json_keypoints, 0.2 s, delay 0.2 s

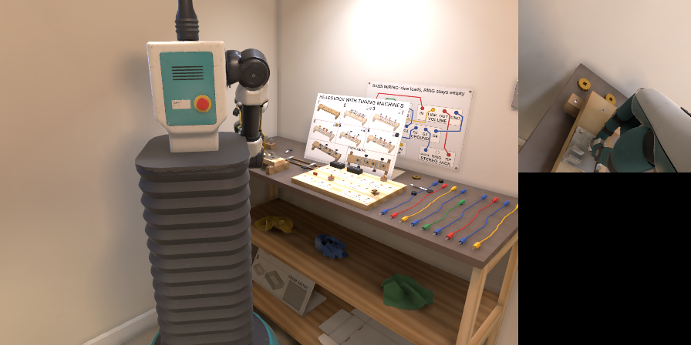R 494 -164 78, 4 2 -100, 84 54 5, 0, tips 15 37 124, 16 55 125, 6 45 63, -10 43 56, -22 42 50. Base. Camera -1090 -97 510, 93 -9 -35, -10 -100 -2
{"arm": {"points": [488.6, -166.3, 198.3, 485.5, -169.5, 78.0, 502.3, -158.6, 78.9], "thumb": [15.1, 37.3, 124.1], "index": [16.1, 55.4, 125.4], "middle": [6.5, 45.1, 62.6], "ring": [-10.0, 43.0, 55.8], "little": [-21.9, 41.8, 50.4]}, "base": [0.0, 0.0, 0.000]}

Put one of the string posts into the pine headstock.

{"arm": {"points": [488.4, -166.6, 191.7, 485.5, -169.9, 71.4, 502.3, -159.0, 72.3], "thumb": [15.1, 40.3, 123.1], "index": [16.1, 52.3, 124.4], "middle": [6.4, 45.1, 62.4], "ring": [-10.3, 42.4, 56.0], "little": [-21.4, 41.4, 50.7]}, "base": [0.0, 0.0, -0.001]}
